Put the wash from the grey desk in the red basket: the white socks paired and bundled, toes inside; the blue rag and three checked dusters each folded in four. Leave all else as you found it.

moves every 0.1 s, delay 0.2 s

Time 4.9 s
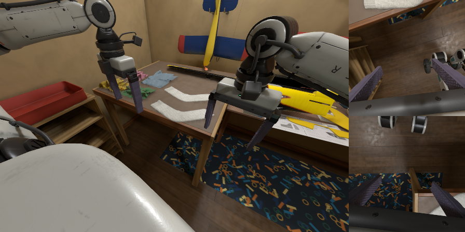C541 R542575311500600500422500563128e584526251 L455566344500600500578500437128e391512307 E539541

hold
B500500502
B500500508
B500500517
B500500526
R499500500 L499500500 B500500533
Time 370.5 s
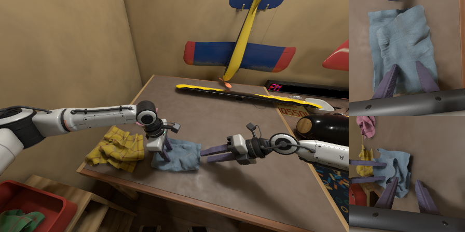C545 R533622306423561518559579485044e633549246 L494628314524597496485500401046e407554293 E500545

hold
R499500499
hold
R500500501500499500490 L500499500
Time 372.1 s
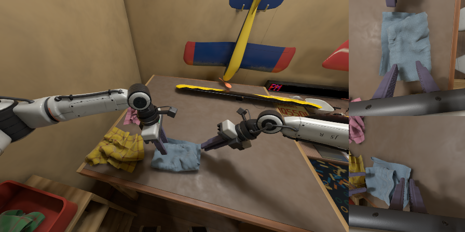C545 R532620319445582513580557481012e626545264 L488614316520598495505494400043e404547293 E500545

R493501507499500496500 L492496506494483503500
R493501506500500497500 L492496506494483502500e499496500
R494501505500500497500 L492498506494483502500e499496500
R494501504499500498495 L493499505494483502500e499497500
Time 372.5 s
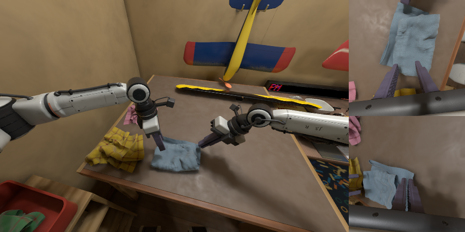C545 R530621322449585512583552481005e622544270 L485612319519598491528486405043e404546293 E500545

R495502504 L495499504495484501500
R497502503500500499500 L495499504495484500500
R497503501 L496500503495485500500
R497504501 L497501503496485500500
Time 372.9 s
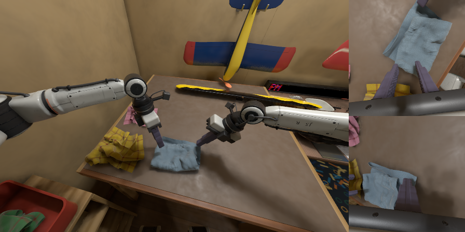C545 R527621324451587511584550480000e619544273 L482612321520597488554478419043e403545293 E500545

R498505501 L498502503496484500500
R498505501 L497502502496483500497
R498506501 L497503502496483499500
R498507501 L498503502496483498500
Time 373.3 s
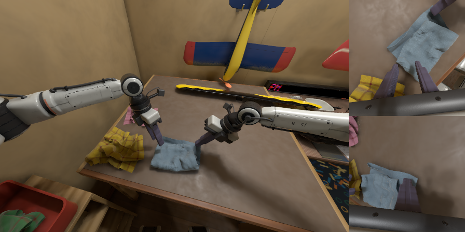C545 R526623324451587511584550480000e618545274 L481612322524596487572474436043e401546292 E500545

R498507501 L499503502496484498500
R498507500 L499503502496485499500
R499507500 L498503502497486499500
R499506500 L498503502498487499500e492499495
